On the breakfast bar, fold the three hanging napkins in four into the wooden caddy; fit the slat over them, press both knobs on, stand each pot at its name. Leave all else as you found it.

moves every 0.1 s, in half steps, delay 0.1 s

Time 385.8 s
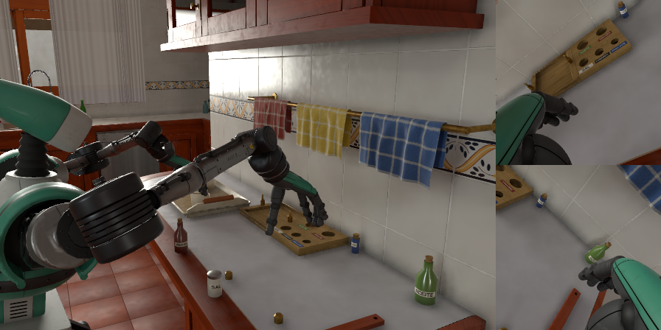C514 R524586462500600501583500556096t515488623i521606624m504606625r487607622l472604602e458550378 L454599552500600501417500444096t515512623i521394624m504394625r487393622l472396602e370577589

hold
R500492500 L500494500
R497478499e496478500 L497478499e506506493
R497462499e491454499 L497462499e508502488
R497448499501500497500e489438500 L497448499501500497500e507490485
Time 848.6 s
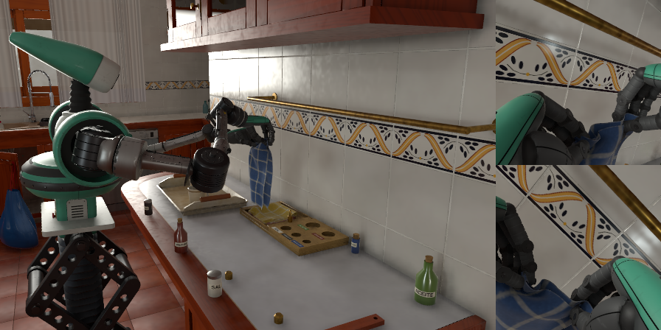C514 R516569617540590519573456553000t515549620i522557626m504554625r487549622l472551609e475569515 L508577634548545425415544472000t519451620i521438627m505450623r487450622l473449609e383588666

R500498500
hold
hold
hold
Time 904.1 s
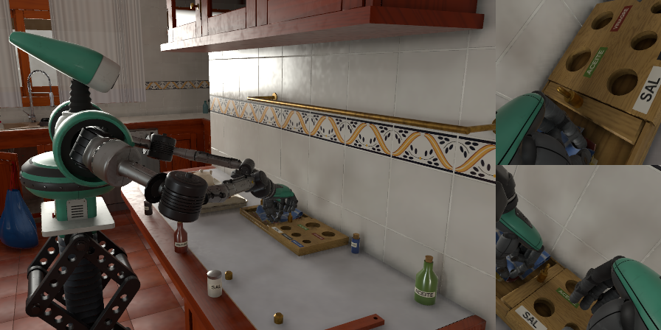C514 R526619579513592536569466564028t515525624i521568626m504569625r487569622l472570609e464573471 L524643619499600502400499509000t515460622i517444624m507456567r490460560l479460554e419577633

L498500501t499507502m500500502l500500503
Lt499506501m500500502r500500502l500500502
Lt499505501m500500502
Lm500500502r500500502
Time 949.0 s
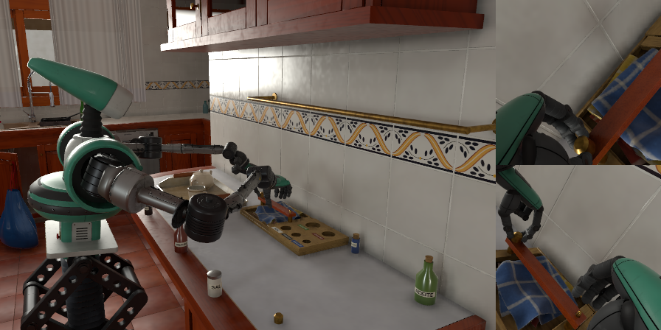C514 R523618603508592539550463578045t515517624i521577625m504577625r488578621l472579609e475592487 L514632662512599501401512489011t516463623i522435626m506439624r490457556l478458551e400584668

Lt500501500i500499500m500499500
Lt500501500i499499500m501499500
Lt500502500i499498500m500498500
Lt500502500i499498500m500498500
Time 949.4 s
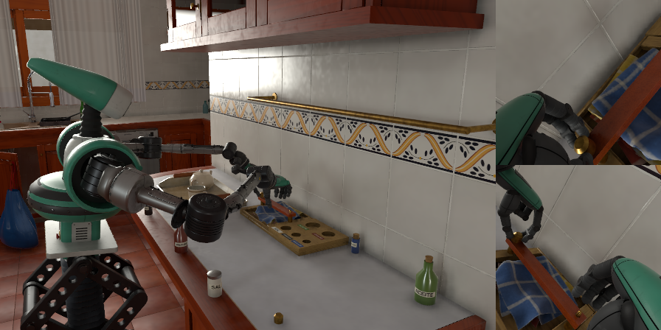C514 R523618603508592539550463578045t515517624i521577625m504577625r488578621l472579609e475592487 L514631662512599501401512488016t516465623i523433626m506437625r490457556l478458551e400584668

L499500498t500507501i499495500m500494500r500501501l500501501
Lt499512501i500492499m500490500r500501502
Li501494499m500492500r500502506l501502505
Lt499507501i501499500r500501504l500501503
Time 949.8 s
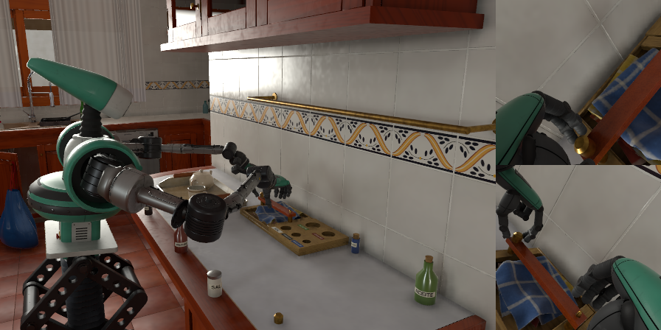C514 R523618603508592539550463578045t515517624i521577625m504577625r488578621l472579609e475592487 L514631662512599501401512488031t515474624i522426625m506429625r490458557l478459552e400584668

Lr500503504l501501506
Lt500502500r500501505
Ll501501504
Lr500499503
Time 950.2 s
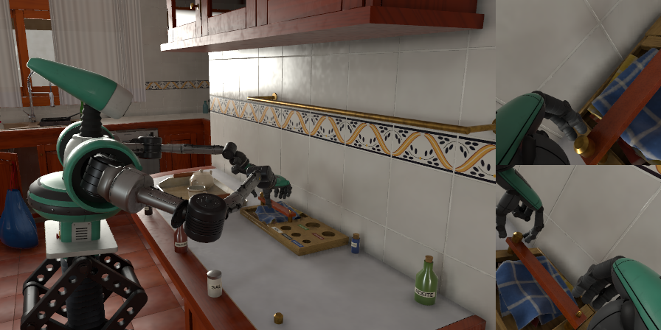C514 R523618603508592539550463578045t515517624i521577625m504577625r488578621l472579609e475592487 L514632662512599501401512488037t515479624i523427626m506427625r490460564l479460558e400584668

hold
Lr500500501
Rt500497501i500504501m500502501r500499500
Rt500488502i501511502m500509502r500487496l501494500
Rt500478501i502521501m501519502r501470479l504474492
Rt500476498i502521499m502524500r502464455l507460470
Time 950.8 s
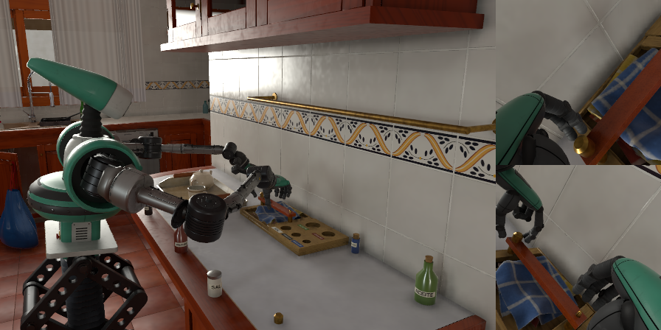C514 R523618603508592539550463578059t515509626i522585627m504583627r488569619l473576609e475592487 L514632662512599501401512488038t515479624i523427626m506427625r490460566l479461559e400584668

Rt500483497i501514498m502520498r502477452l505468456
Ri501508498r501494471l502487462
Rr501500491l500499482
Rr500500498
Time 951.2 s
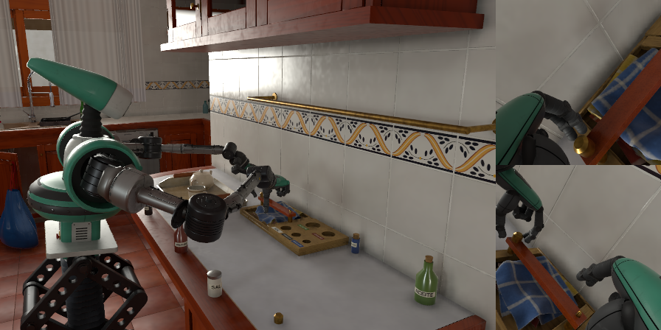C514 R523618603508592539550463578096t515489623i524604625m506606625r490540569l479538564e475592487 L514632662512599501401512488038t515479624i523427626m506427625r490460566l479461559e400584668

Ri500501500m500499500r500500498l501500498
R500498494500502500500r500501497l500501497 L500496500
R499498485498504501500t500502501i500498501m500497500 L500490500
R500496470496510500500t500504501r500500498l500500498 L499480498
R500494455494514500500t500512503i500494502m500494501r500500497l500500498e492484467 L497472499t500501501m500499501
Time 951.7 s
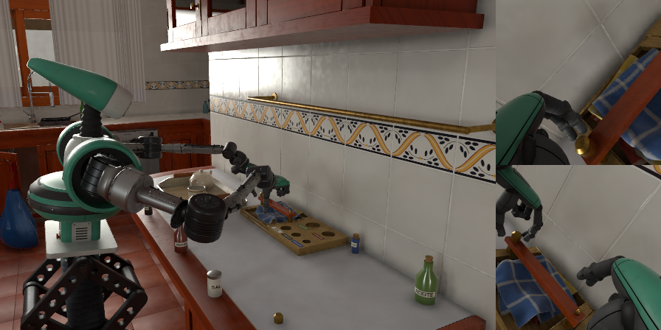C514 R523618601509592538552463577096t515488623i524604625m506605625r490540567l479539560e474591486 L514631662512599501401512488038t515479624i523427626m506427625r490460566l479461559e400583668

R501494444492518501500t500502501i500498500m500496500r500500499l500500499 L498470501
R501496440493518503500t500507501m500497500 L500472500
R500498436493518503500t500518502i499495501m500492500r500500499l501500498 L500476500
R500498432493520503500t500502500i500502499m500496500r500500501l501500501 L499482498500502500500
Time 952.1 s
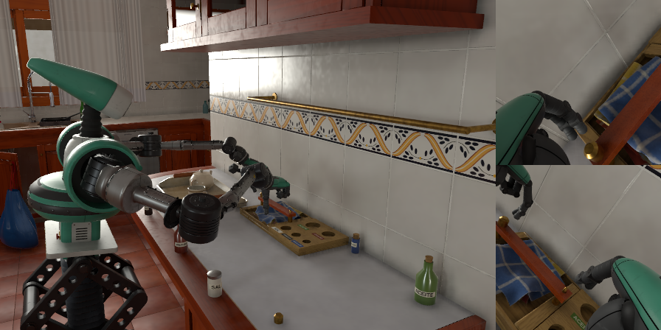C514 R524617590512594533561467572088t515495625i524597627m506600625r490540565l478539559e472589478 L514625662512599501401512488039t514480625i523427626m506426626r490460566l479461559e400582669

R498498426491522505500t500497499i500504498 L495486498499502498500
R498500420491524505500t500493498i501504498m500498500 L492486496499504496500
R496500414491526505500t500498499i501499498 L489486498498504494500e479494512
R496498408492526507500t500502499i501498498m500496500 L484488497497506493500
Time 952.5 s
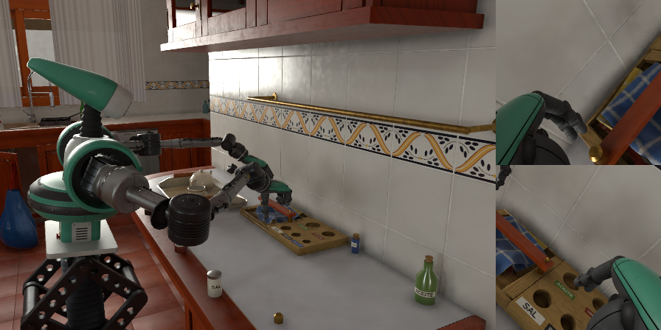C514 R523617575514596525572473563080t515499625i523594628m506595625r490540566l479539560e466585468 L513622661514599501401514490039t514480625i523427626m506426626r490460566l479461559e399581670

R496500403492528507500t500503500 L483488494497508491500
R495502401490530508500t500507501i500504500m500495500r500500499l500500499 L481490494497508491500
R495500400490530508500t501522500i499496501m500488499r500500497l500500497 L479490495495508491500
R495500395492530507500t500503500i500498500m500496500r499500500l500499500 L478490493494510489500
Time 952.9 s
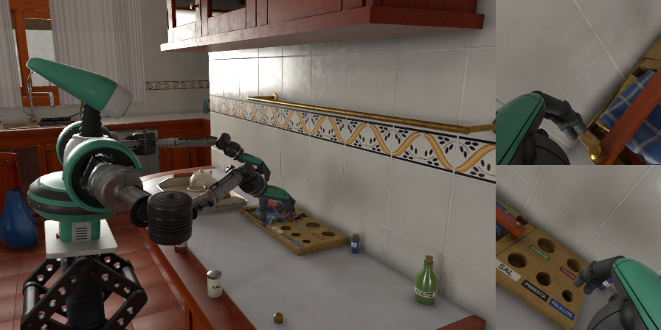C514 R523617555514598517585479548074t515502625i524593626m506591626r490540566l479539560e458580457 L510620660519598498402519494039t514480625i523427626m506426626r490460566l479461559e394581673

R494502393492530507500t500498499i500493499r500500501l500500501 L478492493494510489500
R495502395492530507500t500501499i500500499m500497500r500500501l500500501 L478494493494510489500
R495502395492528507500t501515498i500496500m500491499r500501498l500501498 L478494493496508489500
R496502397494528507500t500502500i500499500m500498500r500500501l500500501 L480494492497508491500
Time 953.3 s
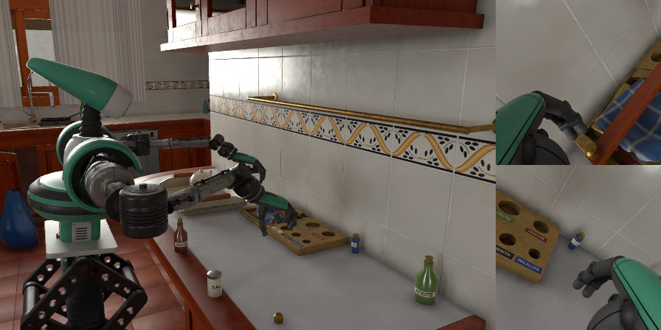C514 R521617532512599509595486529062t515509625i524588626m506585625r490540566l479539559e447572448 L506618658526596492404527500039t514480625i523427626m506426626r490460566l479461559e387582676

R495502400494526507500i500497499r500500501l500500501 L480496492495508493500
R495504401494524507500t499493500i500495499m500502500e447476477 L483498494495506493500
R495508400496522506500 L485500495496504495500
R495510395496522508500t500501500i500498500m500498500 L487500494498504494500
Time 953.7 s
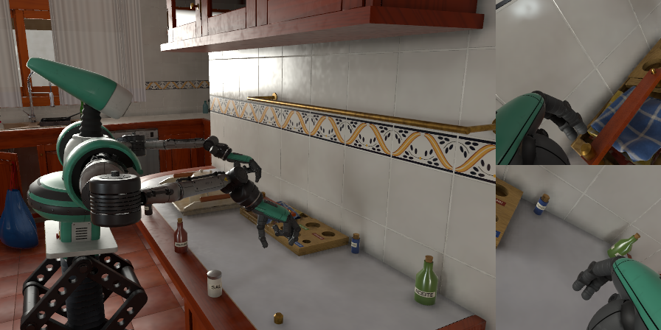C514 R520618511509600503599491511056t515512625i523585625m506582625r490540566l478539560e435565442 L502617657532594488406532504039t514480625i523427626m506426626r490460566l479461559e381584678

R495514389496522508500t500503500i500499500 L487498494498504494500
R495518389498524507500t500508500i500497500m500497500r500500499l501500499 L485500495497504497500
R495524395498522507500t500501500i500499500m500499500r499500500l501500500 L487500494497504497500
R496526408498518507500t500507499i500495500m500496499r500500499l500500499 L488500496497504497500
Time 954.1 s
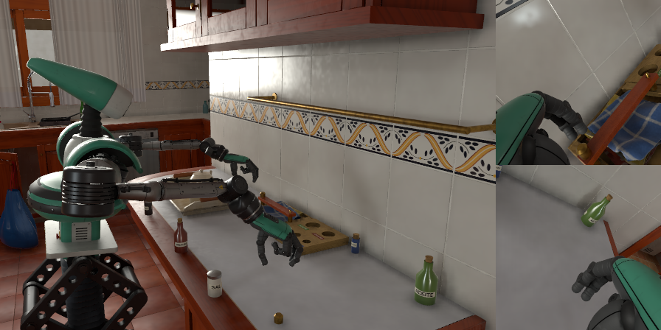C514 R519621488504600501600496495051t515515624i523582625m506580625r490540566l479539560e424559439 L499617655535593485407536506039t514480625i523427626m506426626r490460566l479461559e377584679

R497530429498512505500t500499500i500498500m500498500r500500501l500500501 L492500496
R498532448500508504500t500503500i500498500r501500500l500499500 L495500498497502499500
R498536467t500497500i500499500r500500501l500500501
R499538479t500498500
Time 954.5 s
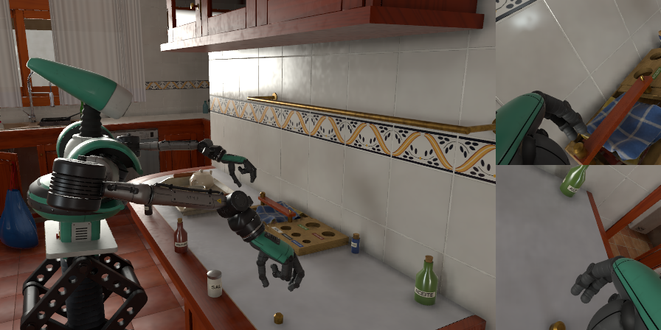C514 R518628472500600500599500485045t515518624i523578625m506577625r490540566l479539560e420557439 L498617654536592483408537508039t514480625i523427626m506426626r490460566l479461559e375585679

R499532492499500498500 L500500500
R499522498
R500510500
hold
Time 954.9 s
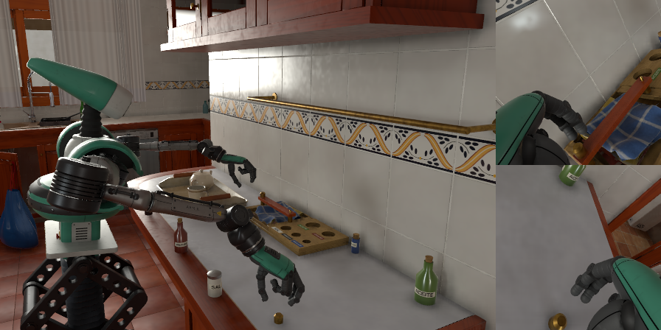C514 R518634470500600500599500485046t515516624i523578625m506577625r490540566l478539560e421557439 L498617654536592483408538508039t514480625i523427626m506426626r490460566l479461559e375585679

hold
R498504501t500501500
R498508501501500497500i500498500m500499500
R497518499500500496500t500504500m500498500r500500499l501500499
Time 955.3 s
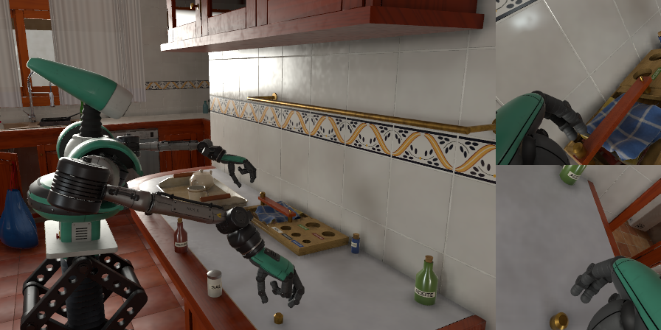C514 R518635470500600500599500485046t515517624i523578625m506577625r490540566l478539560e421557439 L498617654536592483408538508039t514480625i523427626m506426626r490460566l479461559e375585679

R495524498500500494500t500502500
R495526498t500504500i500499500
R496522500499500496500t501509499i500496500m500496499r500500498l500500498
R498518501t500501500i500499500m500499500r500500501l500500501
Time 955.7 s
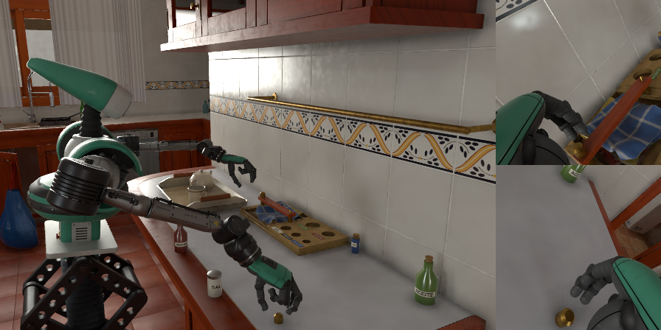C514 R517640469504600500599496485040t515520624i523575625m506575625r490540565l479539559e421557439 L498617654536592483408538508039t514480625i523427626m506426626r490460566l479461559e375585679

R500518500t500505500i500497500m500497500r500500499l500500499
R499516498t499496501i500500501m501501501r500500501l500500501
R499514498t500498500i500501500
R500512500t500497500i501500500m501500500r500500501
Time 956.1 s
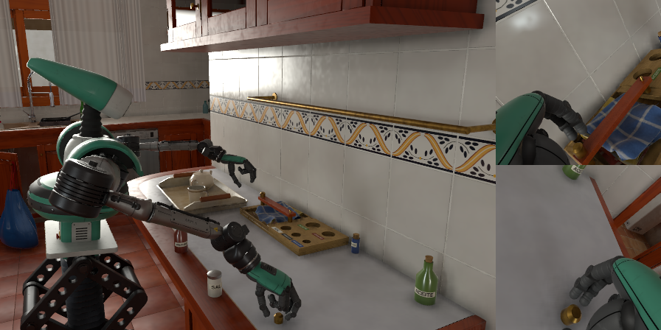C514 R517644469504600500599496485035t515523624i523573626m506573625r490540565l479539559e422558439 L498617654536592483408538508039t514480625i523427626m506426626r490460566l479461559e375585679

R500510500
R500506500t500499500i500499500m500499500
R500502500
hold
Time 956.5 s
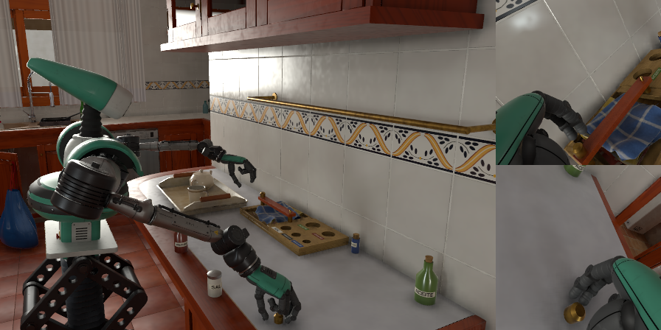C514 R517646469504600500599496485037t515521624i524573625m507573625r490540566l479539559e423559439 L498617654536592483408538508039t514480625i523427626m506426626r490460566l479461559e375585679

hold
Rt500501500i500499500m500499500e495504498
R501498497t501508499i500496500m499496499r500500499l500500499
Rt502520495i499490498m499490497r500500497l500500497
Rt503532489i498484496m499484494l501500497
Rt503533486i498482494m499483493r500500497l501501497
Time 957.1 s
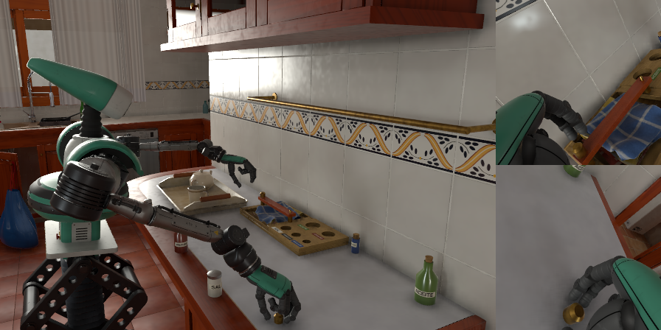C514 R518646469505600500599495485024t516529623i523568625m506569624r490540565l478539558e422560439 L498617654536592483408538508039t514480625i523427626m506426626r490460566l479461559e375585679

Rt499495502i500500501m500501501r500500502l500500502
Rt500507498i499493498m500494499r500501501l500500501
Rt501521491i498486496m501488496r500501498l500500499
Rt502528487i498485494m500486494r500500497
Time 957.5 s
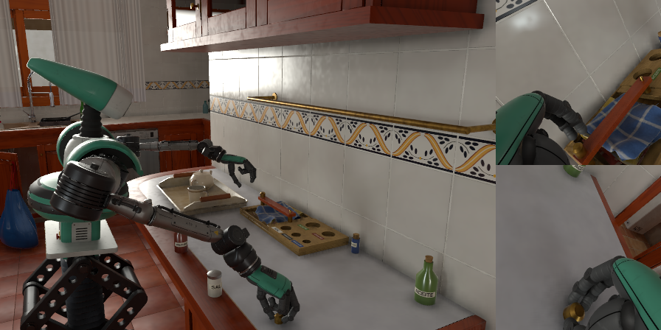C514 R518645469505600500599495485015t516534622i523565625m505565624r490540564l479539558e422560439 L498617654536592483408538508039t514480625i523427626m506426626r490460566l479461559e375585679

Rt503530486i498483495m500485494r500500497l501501498
Rm500484493r500500497l501501498
Rt502529486i498483494l501501498
Rr500500497l500500498
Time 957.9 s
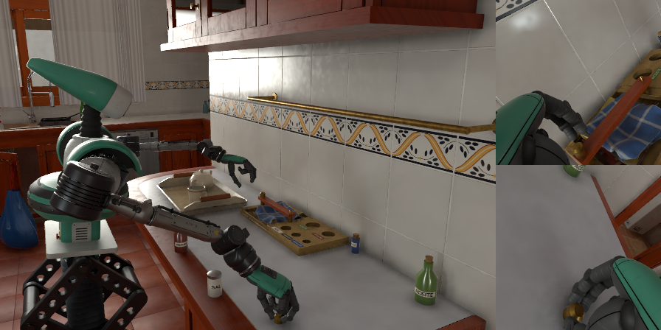C514 R518645469505600499599495485012t517536622i523563625m506564624r490541560l479540555e422560439 L498617654536592483408538508039t514480625i523427626m506426626r490460566l479461559e375585679

Rm499484493l500500498
hold
R500498500i497484494r499501498l500501498
R500494500
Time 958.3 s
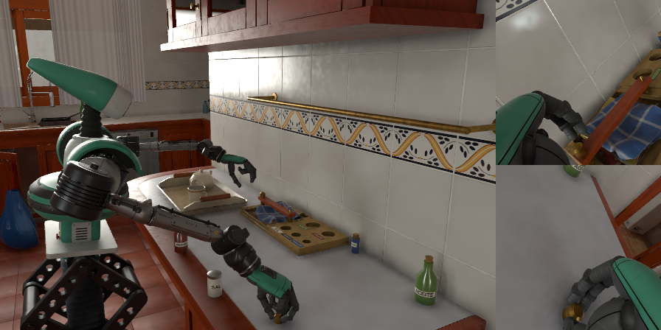C514 R518645469505600499599495485012t517536622i524563625m506563624r491541558l479541552e422560439 L498617654536592483408538508039t514480625i523427626m506426626r490460566l479461559e375585679

R500484500
R500476500r500502499
R500468500
R500464504
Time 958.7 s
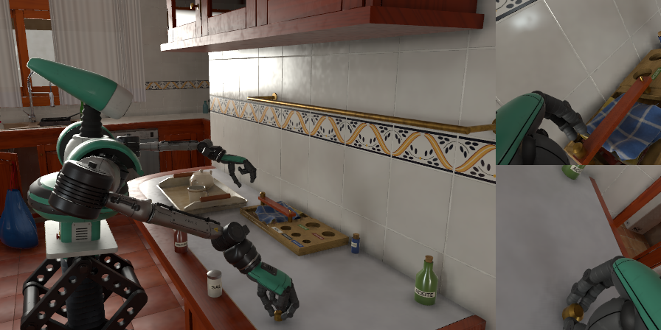C514 R518643469504600499599495485012t517536622i524563625m506563624r490542556l478541551e421559439 L498617654536592483408538508039t514480625i523427626m506426626r490460566l479461559e375585679

R501456519500496500500
R504450535500492500500
R507442553500490500500
R506440568500488500500
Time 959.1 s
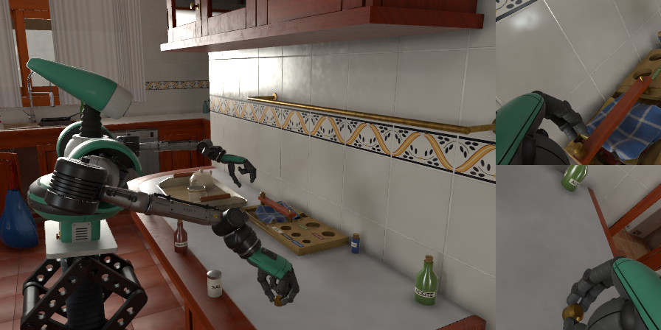C514 R518634472505600500599495487012t517536622i524563625m506563624r490543556l478541551e420557439 L498617654536592483408538508039t514480625i523427626m506426626r490460566l479461559e375585679

R508444580500486500500
R510452584500484500500
R510468584500484500500
R510480584500484500500
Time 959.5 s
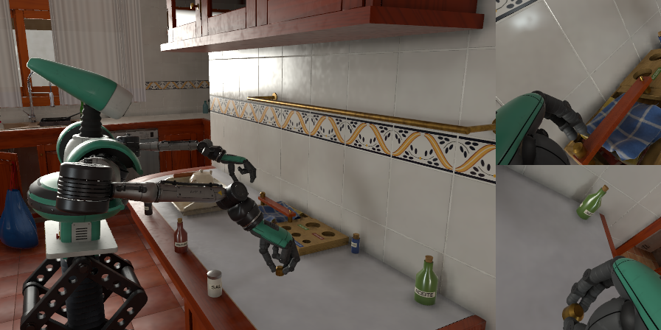C514 R519623488505600500600495497012t517536622i524563625m506563624r490543556l478541551e424559440 L498617654536592483408538508039t514480625i523427626m506426626r490460566l479461559e375585679

R511486588502484499500
R513488593502482499500
R515490599501480497500
R517492603499480498500
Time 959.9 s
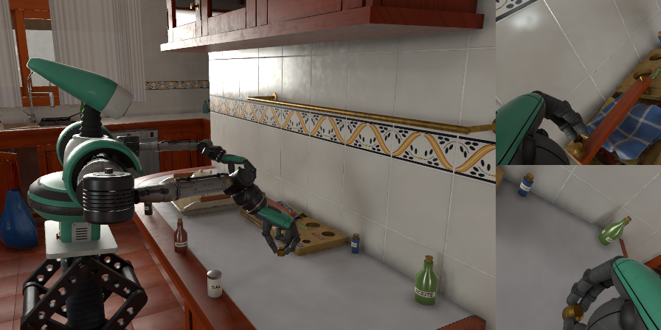C514 R522619506505600501599495509012t517536622i524563625m506563624r490543556l478541551e435565442 L498617654536592483408538508039t514480625i523427626m506426626r490460566l479461559e375585679

R519492608500480500500
R518492611502478499500
R518494613502478499500e572544556
R518494613501478497500e572534567
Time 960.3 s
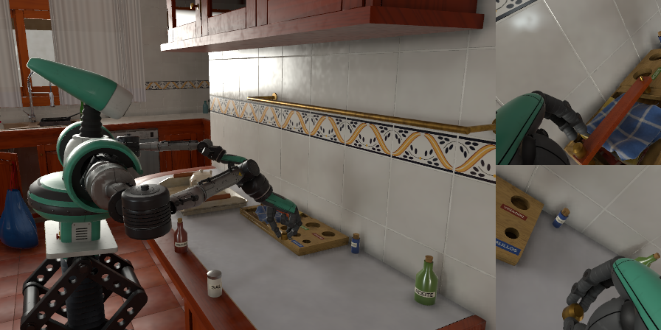C514 R526617529505600502597495524012t517536622i524563625m506563624r490543556l478541551e451575451 L498617654536592483408538508039t514480625i523427626m506426626r490460566l479461559e375585679

R519494615501478497500
R517496613501478497500
R517496609501480497500
R516496607499482498500t503530485
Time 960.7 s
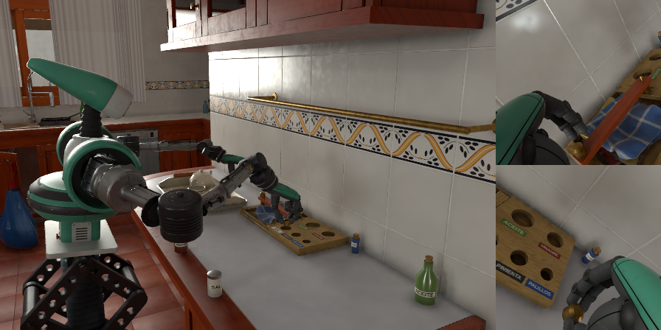C514 R530616552506600503592494539012t517536622i524563625m506563624r490543556l478541551e465582466 L498617654536592483408538508039t514480625i523427626m506426626r490460566l479461559e375585679

R515498603500482500500
R514498600502482499500
R514500595501484497500
R513500593501486497500
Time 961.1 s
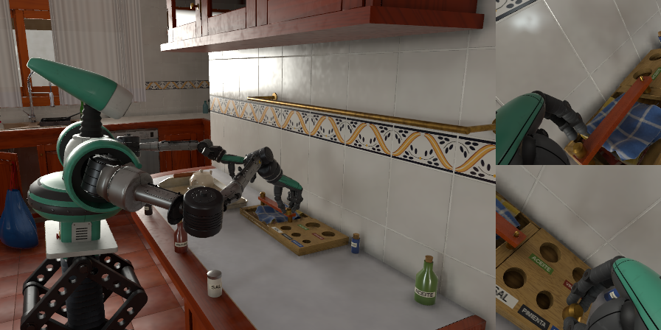C514 R533616574505600503586494551012t517536622i524563625m506563624r490543556l478541551e475586484 L498617654536592483408538508039t514480625i523427626m506426626r490460566l479461559e375585679

R513502593501488497500e519498580
R513504593502488499500e515494582
R511506588502488499500
R508508580502490499500
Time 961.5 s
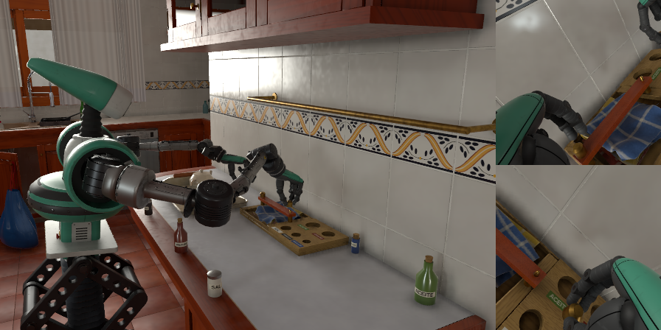C514 R536616594505600504580494559012t517536622i524563625m506563624r490543556l478541551e479586501 L498617654536592483408538508039t514480625i523427626m506426626r490460566l479461559e375585679

R509508565501494497500
R509510552501496497500
R507512536
R503514526502498499500
